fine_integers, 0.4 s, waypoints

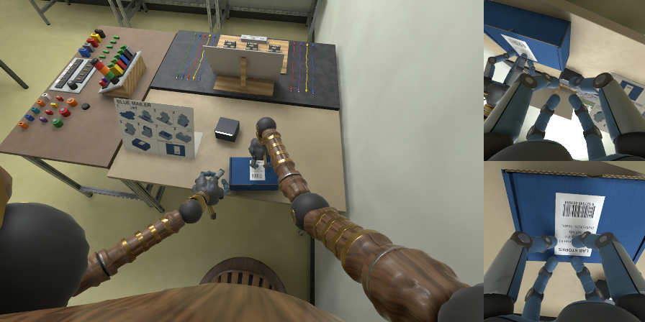R 691 8 98, 1 0 -100, 54 84 1, 43, tips 0 -32 179, 32 0 179, 0 32 179, -31 0 179. L 522 190 176, 77 -12 -63, -54 42 -73, 32, tips 0 26 179, 26 0 179, 0 -26 179, -26 0 179. Base. Camera 100 13 1111, 49 8 -87, 16 -99 0
69091,774,9782,8823,30095,67,4349,0,-3155,17906,3153,33,17874,19,3154,17902,-3118,-48,17902,52234,18998,17644,-12153,20212,-7196,3175,0,2559,17887,2599,20,17892,17,-2576,17853,-2611,-17,17928,0,0,0

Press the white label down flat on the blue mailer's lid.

69153,736,9721,8841,30134,112,4315,0,-3171,17936,3174,33,17901,18,3190,17898,-3130,-36,17930,51587,21852,18299,-12470,20532,-7783,3178,0,2555,17891,2573,42,17896,17,-2590,17851,-2620,-17,17925,7,20,4
